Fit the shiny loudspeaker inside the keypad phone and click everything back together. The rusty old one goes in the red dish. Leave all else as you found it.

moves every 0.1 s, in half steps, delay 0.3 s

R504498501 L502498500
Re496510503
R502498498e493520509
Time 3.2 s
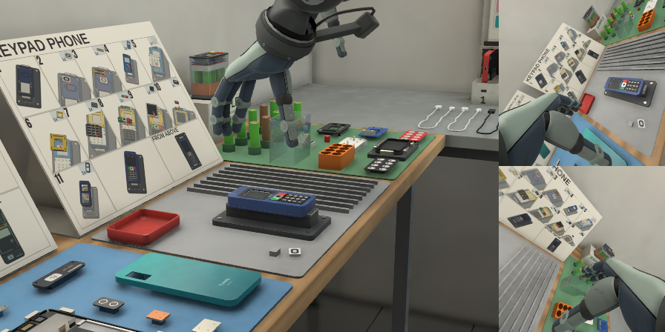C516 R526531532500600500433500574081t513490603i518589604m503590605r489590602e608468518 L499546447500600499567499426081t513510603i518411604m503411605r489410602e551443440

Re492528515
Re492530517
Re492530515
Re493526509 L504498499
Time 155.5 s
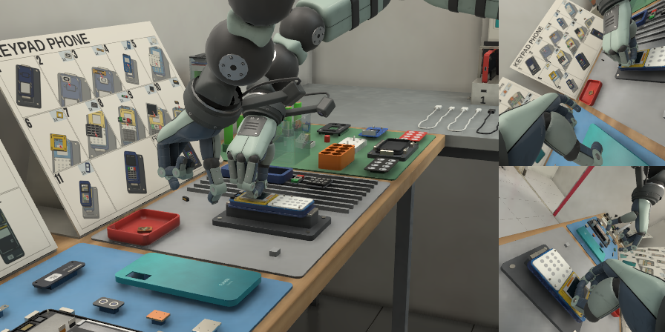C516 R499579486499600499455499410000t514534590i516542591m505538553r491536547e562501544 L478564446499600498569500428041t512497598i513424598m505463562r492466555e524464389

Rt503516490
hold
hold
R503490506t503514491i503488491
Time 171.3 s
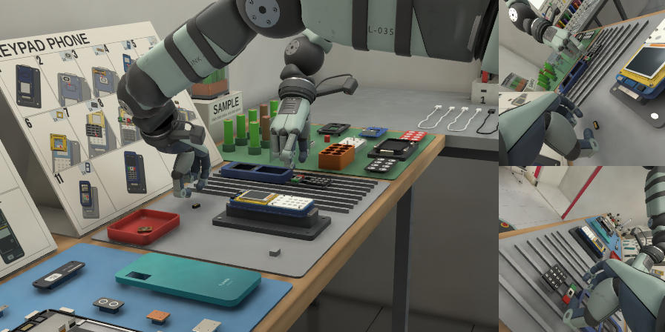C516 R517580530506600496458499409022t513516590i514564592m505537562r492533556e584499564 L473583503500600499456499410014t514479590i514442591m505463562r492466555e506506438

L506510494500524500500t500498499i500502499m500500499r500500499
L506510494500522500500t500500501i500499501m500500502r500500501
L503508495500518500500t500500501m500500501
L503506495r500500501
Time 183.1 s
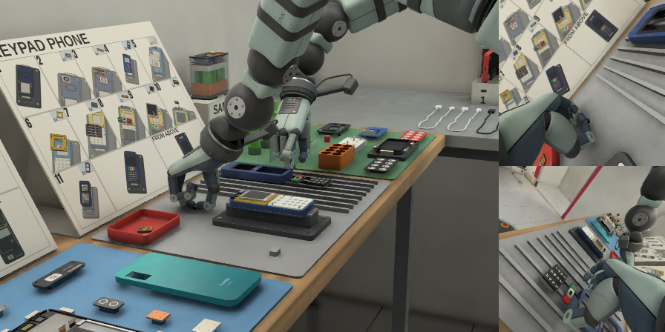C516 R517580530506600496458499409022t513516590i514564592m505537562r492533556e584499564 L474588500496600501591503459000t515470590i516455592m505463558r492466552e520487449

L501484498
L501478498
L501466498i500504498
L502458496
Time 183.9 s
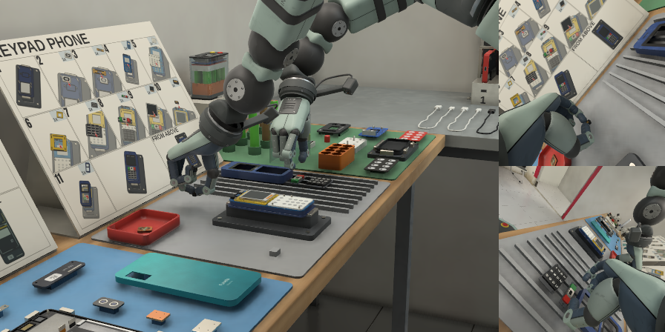C516 R517580530506600496458499409022t513516590i514564592m505537562r492533556e584499564 L474580500497600500591503459000t514470591i516456592m505463556r492465550e522480447

L547498464490502481500
L548500462490502481500
L542500468492502482500
L534500475494500485500
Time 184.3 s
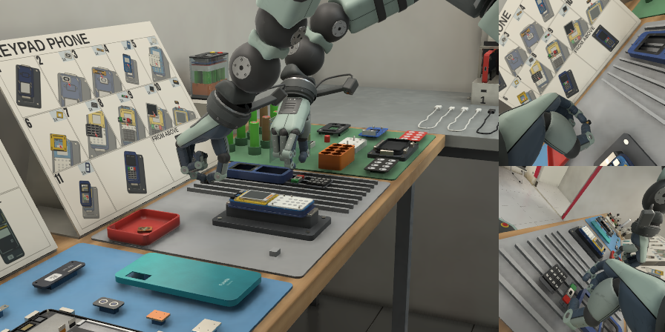C516 R517580530506600496458499409022t513516590i514564592m505537562r492533556e584499564 L481576495507600495590492458000t514470591i516456592m505463556r492465550e523474443

L519500485
L508500493499500497500
hold
hold
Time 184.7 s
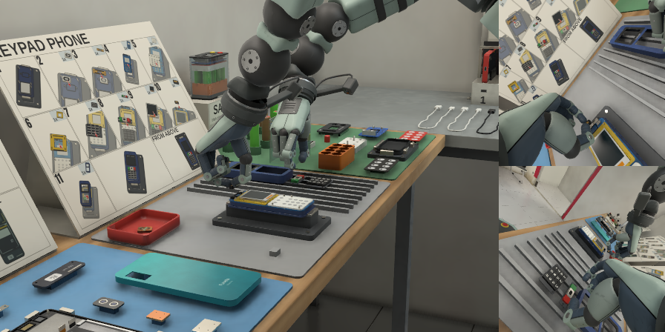C516 R517580530506600496458499409022t513516590i514564592m505537562r492533556e584499564 L490576489518598490589480458000t514470591i516456592m505463556r492465550e524472440

hold
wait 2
L501500498506498497500
L499500497512496495500
L499502497515496492500
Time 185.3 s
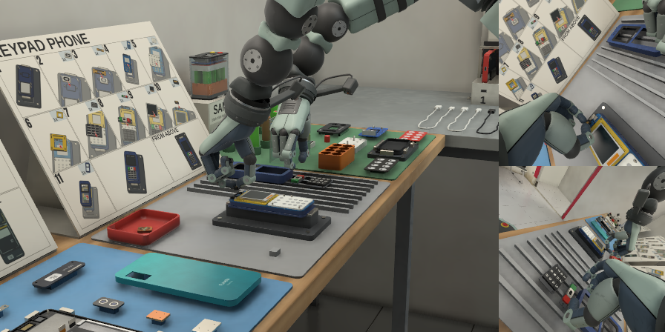C516 R517580530506600496458499409022t513516590i514564592m505537562r492533556e584499564 L490576489518598490588479458000t514470591i516456592m505463556r492465550e523472440

L499504497515496492500
L501504498510498494500
L501502498
L503502499
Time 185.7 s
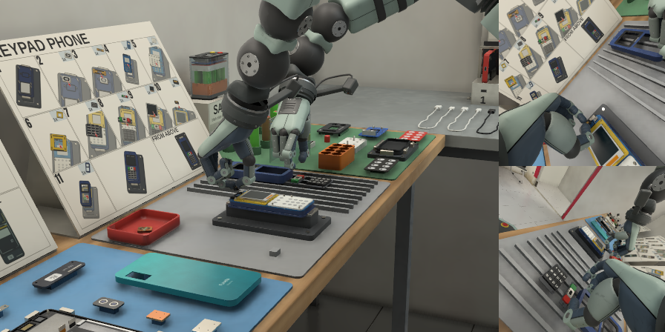C516 R517580530506600496458499409022t513516590i514564592m505537562r492533556e584499564 L490577489523597499588479458000t514470591i516456592m505463556r492465550e520473435

L501504498502500501500
hold
hold
hold
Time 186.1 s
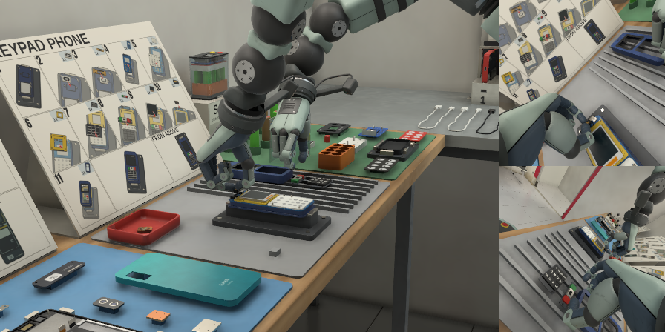C516 R517580530506600496458499409022t513516590i514564592m505537562r492533556e584499564 L490578490524597502588479458000t514470591i516456592m505463556r492465550e519474434

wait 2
L503498499
L504500497
hold
L502502496
hold
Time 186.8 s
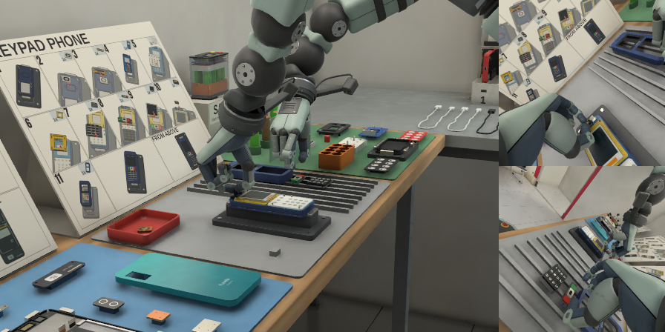C516 R517580530506600496458499409022t513516590i514564592m505537562r492533556e584499564 L490578490524597502588479458000t514470591i516456592m505463556r492465550e519474434

hold
hold
hold
hold
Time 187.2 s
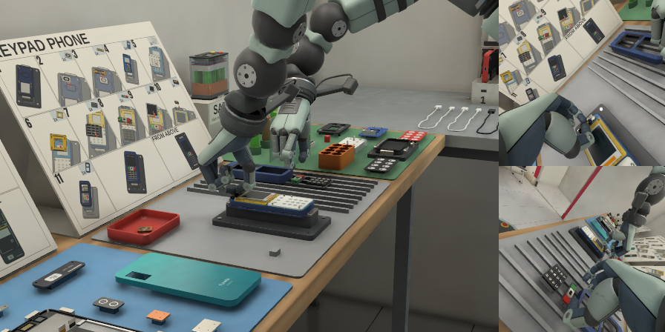C516 R517580530506600496458499409022t513516590i514564592m505537562r492533556e584499564 L490579489524597502588479458000t514470591i516456592m505463556r492465550e518474434

hold
Lt500498499i500502499
Lt501500500i500501500
Lt500501500i500499500
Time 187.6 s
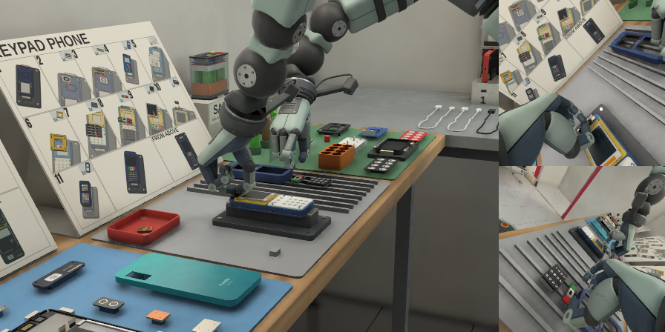C516 R517580530506600496458499409022t513516590i514564592m505537562r492533556e584499564 L490579489524597502588479458000t514470591i516456592m505463556r492465550e518474434

hold
Lt500502500i500498500
Lt500504500i499494500m500500502r500501502
Lt500504500i499493500m500501503r500501504
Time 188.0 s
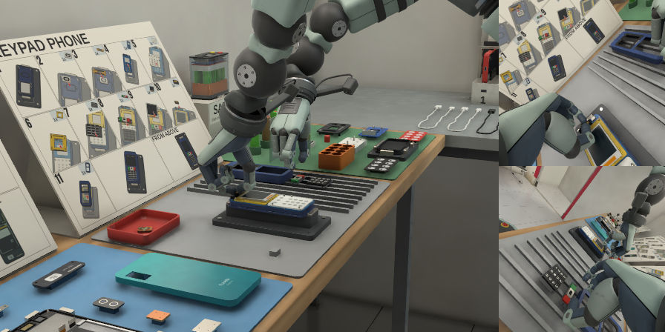C516 R517580530506600496458499409022t513516590i514564592m505537562r492533556e584499564 L490579489524597502588479458000t514471591i516455592m505463556r492465550e518474434

Lt500502500m500502503r500501504
Lm500501503r500500504
Lt500499500m500499504
hold
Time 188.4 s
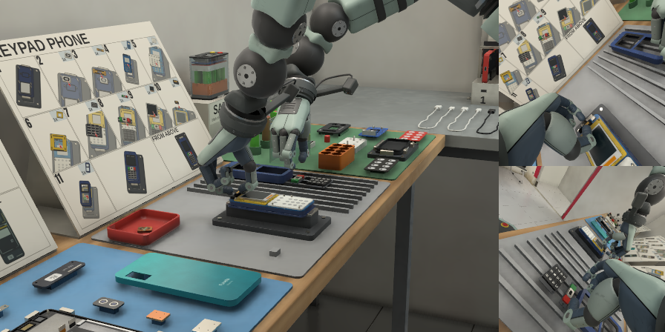C516 R517580530506600496458499409022t513516590i514564592m505537562r492533556e584499564 L490579489524597502588479458005t514474591i515449592m505464558r492466553e518474434

hold
L503496499
hold
L501494498
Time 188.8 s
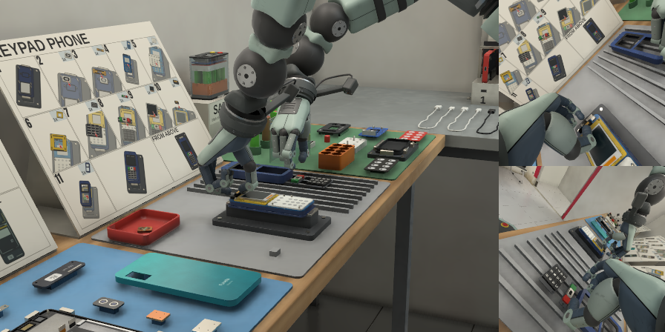C516 R517580530506600496458499409022t513516590i514564592m505537562r492533556e584499564 L490579489524597502588479458005t514473591i515448592m505464562r492466555e518474434

L501492498
L501490498
L501488498
L501484498
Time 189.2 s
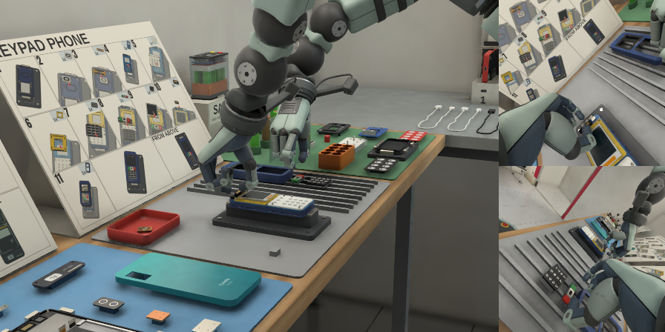C516 R517580530506600496458499409022t513516590i514564592m505537562r492533556e584499564 L490578489524597502588479458005t514473591i515448592m505464562r492466555e519473433

L501482498
L501484498
L502490496
L501494498
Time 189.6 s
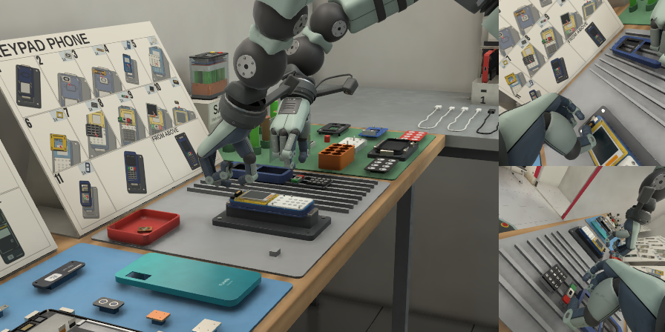C516 R517580530506600496458499409022t513516590i514564592m505537562r492533556e584499564 L490575489524597502588479458005t514473591i515448592m505464562r492466555e520471432

L501496498
hold
hold
L500488491500502500500t500502500i500498500
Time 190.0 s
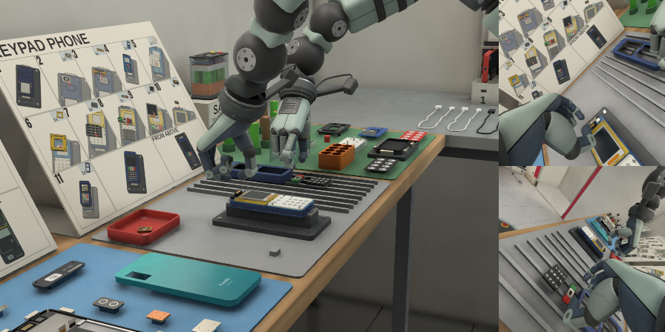C516 R517580530506600496458499409022t513516590i514564592m505537562r492533556e584499564 L490573489524597502588479458005t514473591i515448592m505464562r492466555e520471432

L496478478501504503500t500505500i500495500
L489476453501510507500t499509500i499492500
L482480429501518512500t499511500i499490499
L479484413501522514500t498512501i499489499
R501500498 L477484408503522515500t499511501i499489501
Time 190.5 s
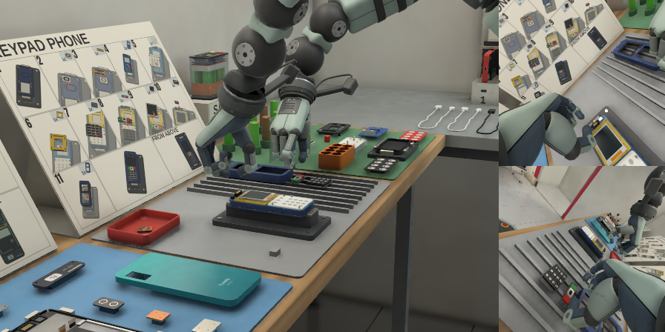C516 R517580530506600496458499409022t513516590i514564592m505537562r492533556e584499564 L489570486523597502588480456009t514476591i515445592m505464562r492466555e521467427

R501510498 L474482409503522515500t499512506i499488506
R504520497 L476482410501522514500t500509506i499491507
R503522499 L478484415500522513500e503502406
R503518499500502500500 L481484422500520513500
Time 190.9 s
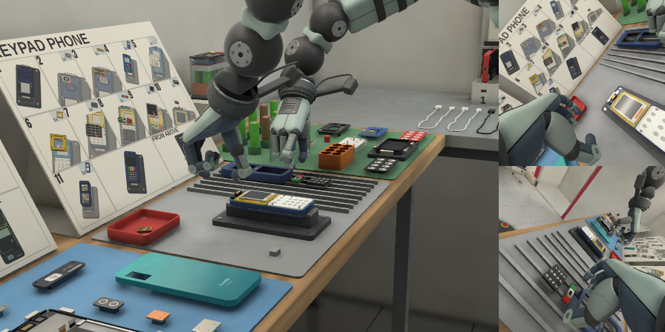C516 R517581530506600496458499409022t513516590i514564592m505537562r492533556e583500564 L484567468512599500581490443029t513489592i513432592m505464562r492466555e521464409

R501514498 L485488440501516512500
R503510499 L491492459501510507500
L495496479
L499498493499502502500
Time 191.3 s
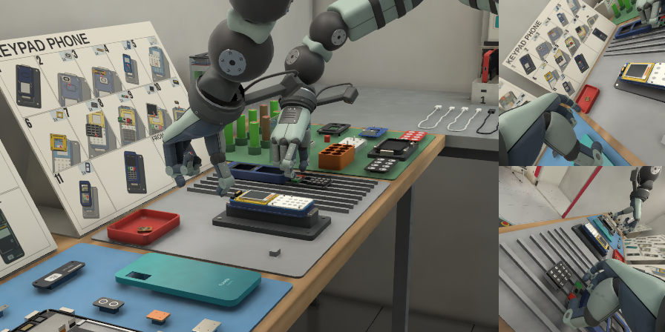C516 R517585530506600496457499410022t513516590i514564592m505537562r492533556e583502564 L479564450502600499572498431040t513497597i513424598m505464562r492466555e523464390

hold
Ri500498500
Rt501504500i501495500
hold
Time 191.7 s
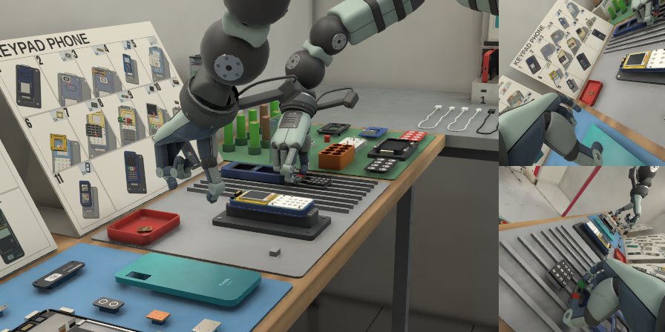C516 R517586530506600496457499410022t513516590i514564592m505537562r492533556e582502564 L478564446500600499569500428040t513497597i513424598m505464562r492466555e524464388

Rt501504500i501495500
Rt500499500i500499500
Rt500501500i500497499m500500499r500500498
Rm500500497
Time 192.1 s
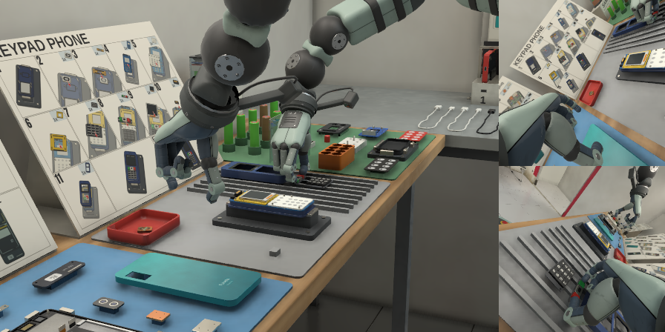C516 R517586530506600496457499410018t514518591i514560592m505537562r492533556e582502564 L478564446500600499570500428040t513497597i513424598m505464562r492466555e524464388

Rt500503499i500497499r500500497
Rm500500497
Rm500500497r500500498
Rr500500498
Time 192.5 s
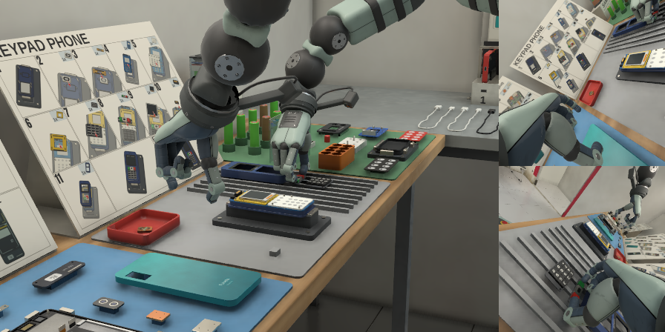C516 R517586530506600496457499410018t514518591i514559592m506537560r492534554e582502564 L478564446500600499570500428040t513497597i513424598m505464562r492466555e524464388

hold
hold
Rr500501499 L502498501
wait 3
R501492498
R500482496
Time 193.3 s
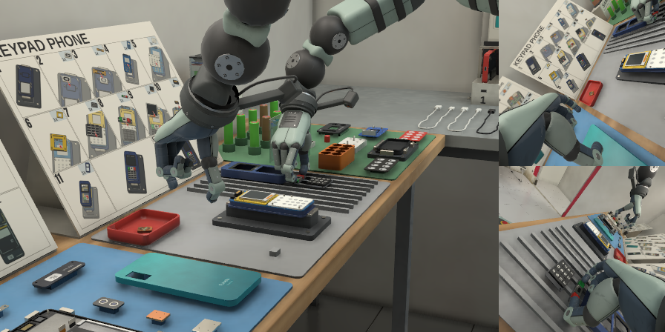C516 R517586530506600496457499410018t514518591i514560592m506537557r492534550e582502564 L478563447500600499570500428040t513497597i513424598m505464562r492466555e524464388

R499464490 L503498499
R498450483
R496450466
R491458450
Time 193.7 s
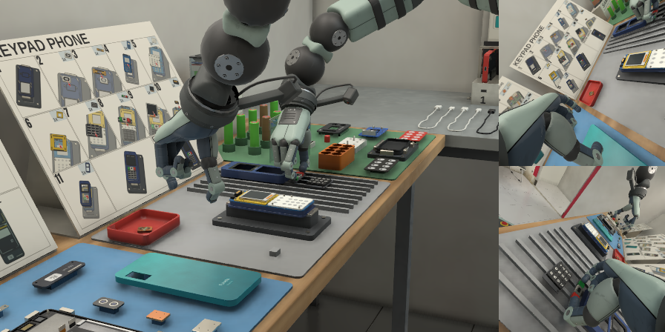C516 R517582529506600496457499410018t514518590i514560592m506537557r492534550e583500564 L478564447500600499570500428040t513497597i513424598m505464562r492466555e524464388

R488474434
R485490423
R485498419500502500500e466510479
R486500417
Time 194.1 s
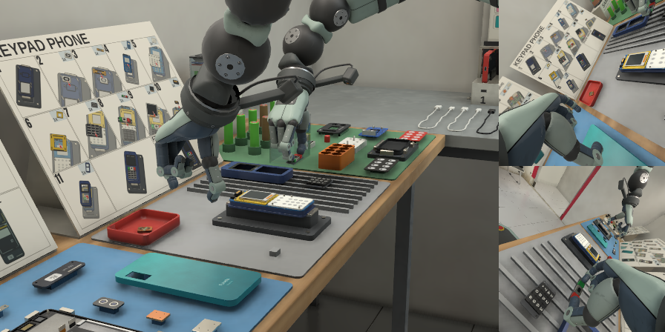C516 R515574519506600496457499410018t514518590i514560592m506537557r492534550e581495561 L478563447500600499570500428040t513497597i513424598m505464562r492466555e524464388

R485500419
R485500419499500502500
R485500419499502502500
R485500423
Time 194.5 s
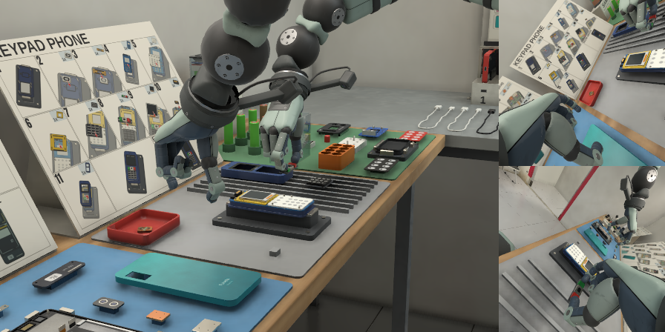C516 R511574502506600497456500410018t514518590i514560592m506537557r492534550e573496556 L478563447500600499570500428040t513497597i513424598m505464562r492466555e524464388

R488500439
R493500455
R498498478
R501498494
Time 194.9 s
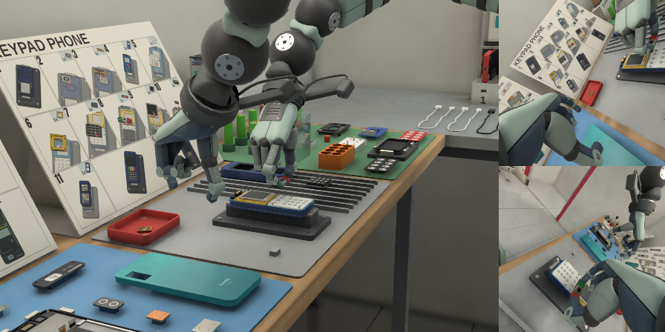C516 R507574486505600496455499410018t514518590i514560592m506537557r492534550e566497548 L478563446500600499570500428040t513497597i513424598m505464562r492466555e524464388

hold
hold
R504500502
hold
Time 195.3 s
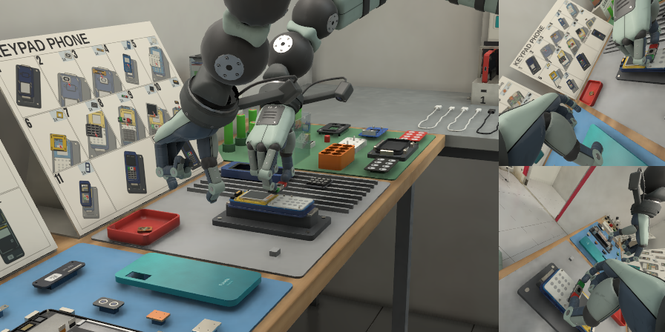C516 R507574483505600496455499411018t514518590i514560592m506537557r492534550e564497546 L478563447500600499570500428040t513497597i513424598m505464562r492466555e524464388

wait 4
R503498504t499502499i501496499
hold
hold
hold
R502502501
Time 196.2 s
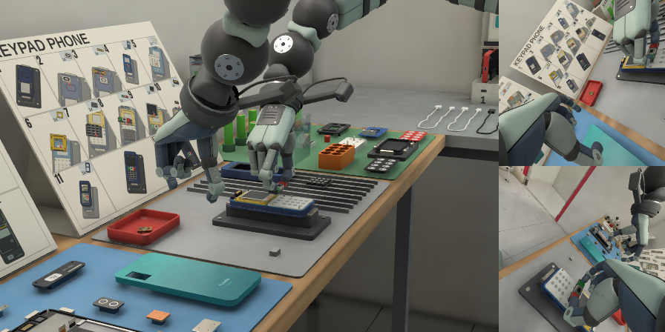C516 R507574483505600496455499411018t514518590i514560592m506537557r492534550e565497546 L478563447500600499570500428040t513497597i513424598m505464562r492466555e524464388

R502506501
R502510501497500501500
R502508501
R502504501
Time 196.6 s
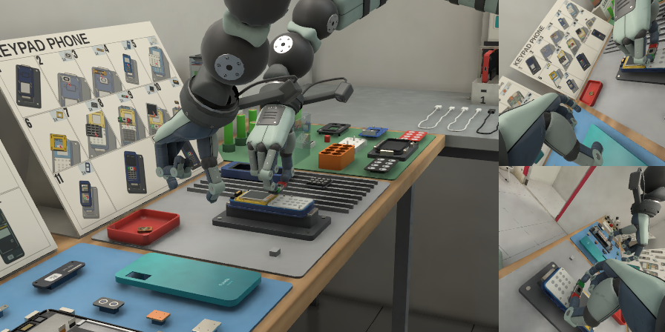C516 R507575483505600496455499411018t513518590i514560592m506537557r492534550e564497546 L478563447500600499570500428040t513497597i513424598m505464562r492466555e524464388

hold
R503504499
R503508499
R502508501
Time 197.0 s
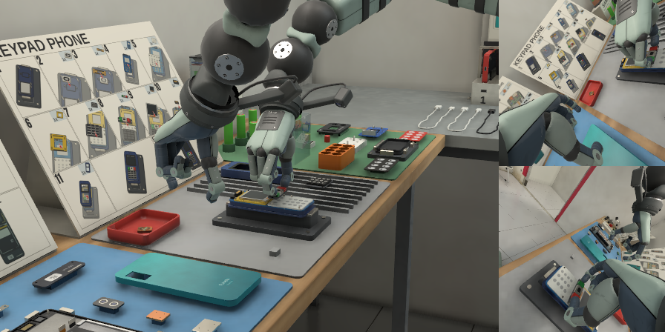C516 R507576483505600495455498411018t513518590i514560592m506537557r492534550e564499547 L478563447500600499570500428040t513497597i513424598m505464562r492466555e524464388

R502506501
R502504501
Ri500497499
R502500501t500501500i500499500
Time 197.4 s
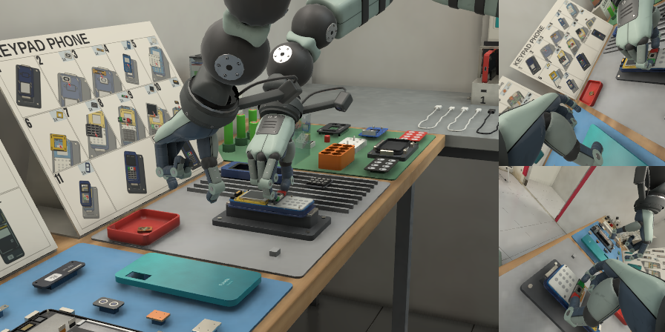C516 R507578483505600495455498411017t513518590i514560592m506537557r492534550e564500546 L478563447500600499570500428040t513497597i513424598m505464562r492466555e524464388

Rt500499500i500501500
hold
Rt500498500i500502500
hold
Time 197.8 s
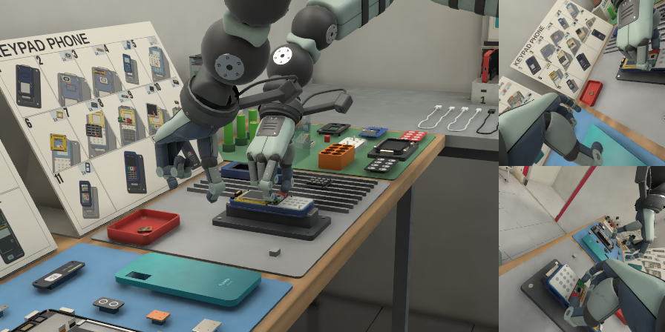C516 R507578483505600495455498411018t514518591i514560592m506537557r492534550e564500546 L478563447500600499570500428040t513497597i513424598m505464562r492466555e524464388

Rt500498500i500502500
Rm500500502r500500502
Ri499501500m500500504r500499504
Rm500500504
Rm500500503r500500503
Rm500500502
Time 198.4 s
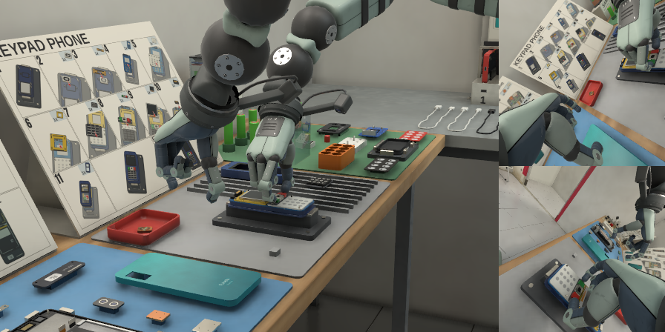C516 R507578483505600495455498411022t514516590i514563592m506537558r492534551e564500546 L478563447500600499570500428040t513497597i513424598m505464562r492466555e524464388

Rr500500501
R504496502
R504486505e505502507
R508478511
R519482536
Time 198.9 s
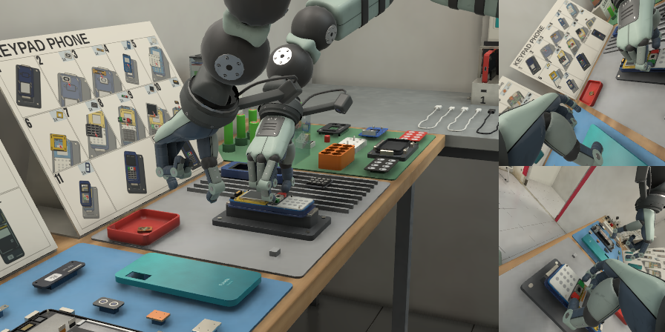C516 R507578483505600495455498411022t514515590i513563592m506537562r492534555e564500547 L478563447500600499570500428040t513497597i513424598m505464562r492466555e524464388

R530492562
R539500583501502498500
R544502595
R546502596
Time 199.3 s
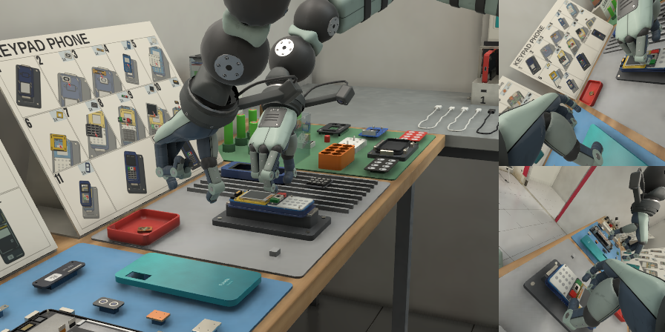C516 R509575488505600495455498411022t514515590i513563592m506537562r492534555e569498552 L478564446500600499570500428040t513497597i513424598m505464562r492466555e524464388

R546502596499500497500e562502545
R543508592
R538514585501500498500
R529520564
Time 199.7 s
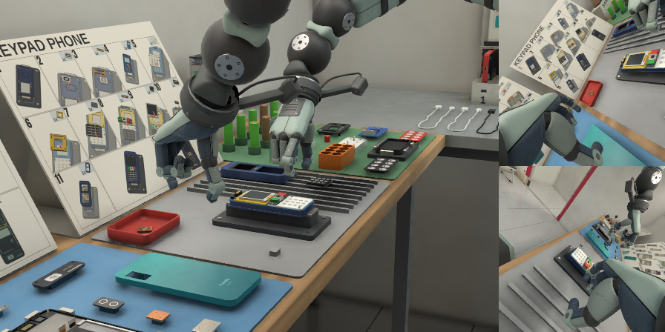C516 R518576508506600495455498411022t514515590i513563592m506537562r492534555e582497562 L478563447500600499570500428040t513497597i513424598m505464562r492466555e524464388

R519522540
R510514519
hold
hold
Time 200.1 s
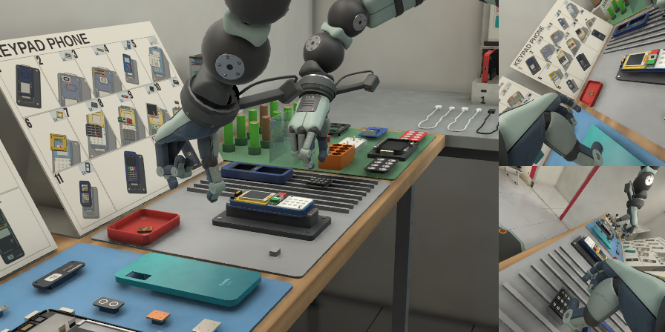C516 R525579524507600495454499411022t514515590i513563592m506537562r492534555e590498567 L478563447500600499570500428040t513497597i513424598m505464562r492466555e524464388

hold
hold
hold
hold
hold
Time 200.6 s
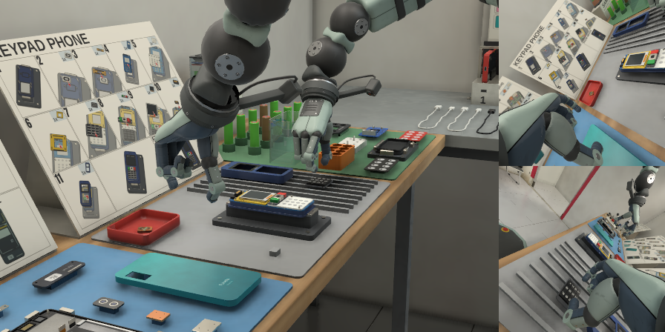C516 R526580525507600495454499411022t514515590i513563592m506537562r492534555e590498567 L478563447500600499570500428040t513497597i513424598m505464562r492466555e524464388

hold
R501500498
hold
R501498498
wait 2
R503514499500502500500
R504528497
R501530498
R500520500
R503508499
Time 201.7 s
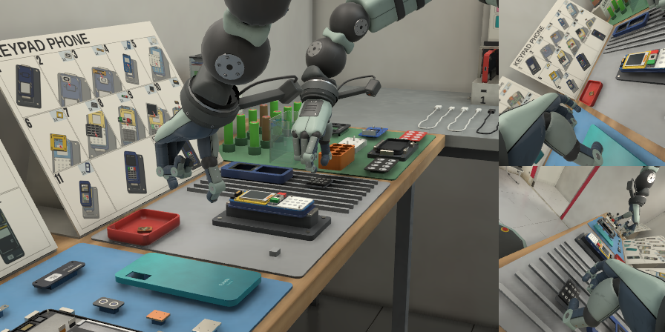C516 R526583525507600495454499411022t514515590i513563592m506537562r492534555e590500567 L478563447500600499570500428040t513497597i513424598m505464562r492466555e524464388

R503500499
hold
Rt500502500i500498500
Rt501505500i501495500
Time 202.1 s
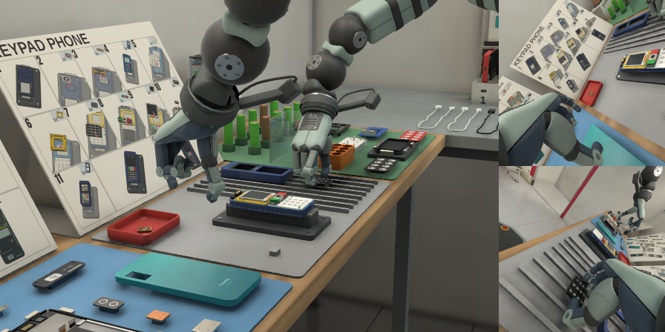C516 R526586525507600495454499411022t514515590i513563592m506537562r492534555e589501567 L478563447500600499570500428040t513497597i513424598m505464562r492466555e524464388

Ri501495500
Ri501495500
Rt499500500i500498499
Rt499501499i500497498m500500498r500500498
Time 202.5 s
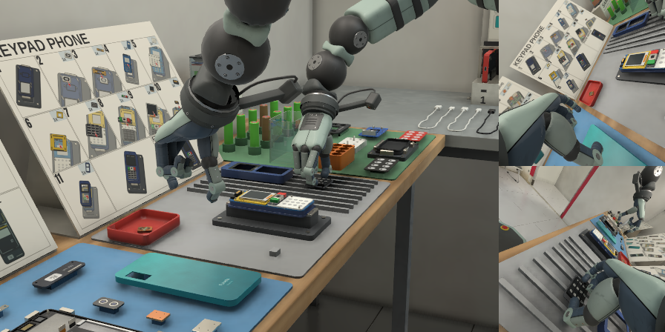C516 R526586525507600495454499411018t514518591i514560592m506537562r492534555e589501567 L478563447500600499570500428040t513497597i513424598m505464562r492466555e524464388

Rm500500497
Rt500504499i500497499r500500497
Rt500503499m500500497
hold
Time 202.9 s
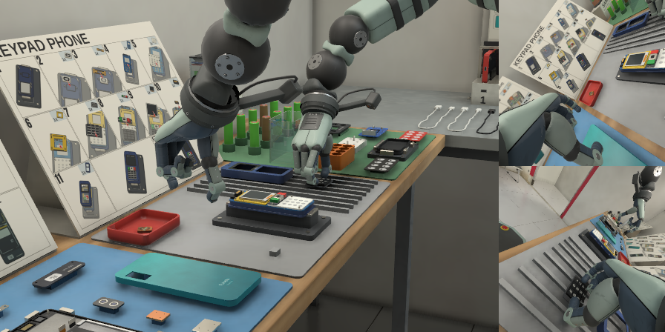C516 R526586525507600495454499411018t514518591i514560591m506537560r492534554e589501567 L478563447500600499570500428040t513497597i513424598m505464562r492466555e524464388

Rm500500498r500501498
hold
R501490498
R501478494
R497458485
R495446472
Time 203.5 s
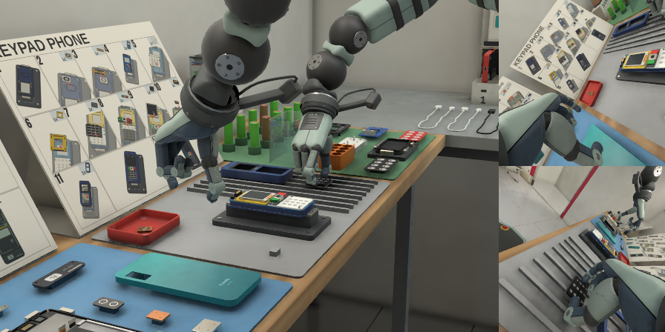C516 R526586525507600495454499411018t514518591i514560592m506537557r492535551e589501567 L478563447500600499570500428040t513497597i513424598m505464562r492466555e524464388

R488454450e484484487
R482472429e466494479
R477488417e454502475
R476496414500498500500
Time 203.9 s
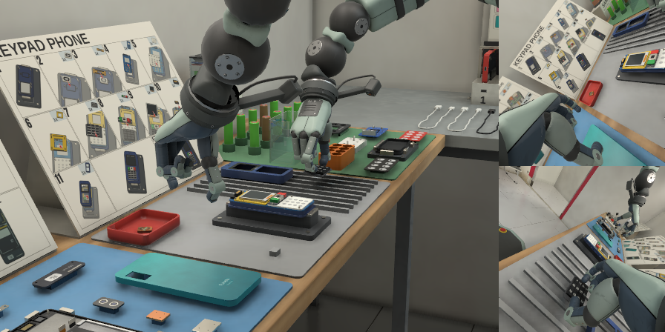C516 R525577521507600495453499411018t514518591i514560592m506537557r492535551e588496566 L478563447500600499570500428040t513497597i513424598m505464562r492466555e524464388

R477500412
R475500411
R476500410
R478500415500498500500
